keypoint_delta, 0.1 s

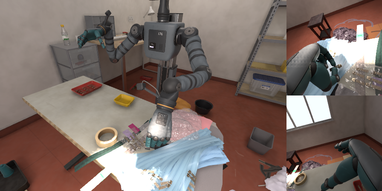R -271 147 748, 23 59 -78, -88 -23 -42, 96, tips 15 -12 123, 21 106 124, 4 106 125, -13 107 122, -28 104 102. L 24 398 313, -21 98 5, 21 -1 98, 0, tips 17 -36 106, 19 -54 108, 7 -45 64, -10 -42 57, -22 -41 52. Camera 464, 1 53 85, 100 -2 0

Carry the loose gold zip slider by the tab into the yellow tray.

R500500500 L497490514497497515489497508t500495497i500504498m500500500r500500500l500500500
